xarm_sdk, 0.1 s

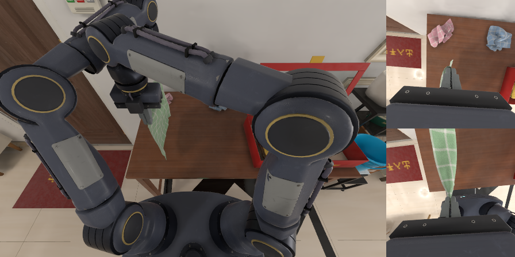R 323 139 308, 0 0 -100, 0 -100 0, 2. L 557 139 307, 17 0 -99, 1 -100 0, 1. Base. Head 0 54. Camera 45 1 650, 58 0 -81, 0 -100 0
right.set_servo_cartesian([322.8, 138.9, 307.5, -179.9, 0.2, -0.1])
right.set_gripper_position(14)
left.set_servo_cartesian([557.3, 139.4, 307.1, -179.8, -9.9, 0.3])
left.set_gripper_position(10)
base.move(0.0, 0.0, 0.0)
head.move(0.1, 54.3)

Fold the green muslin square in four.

right.set_servo_cartesian([322.9, 142.5, 302.9, -179.9, 0.2, -0.1])
right.set_gripper_position(10)
left.set_servo_cartesian([557.4, 142.9, 302.3, -179.8, -9.9, 0.3])
left.set_gripper_position(0)
base.move(0.0, 0.1, 0.0)
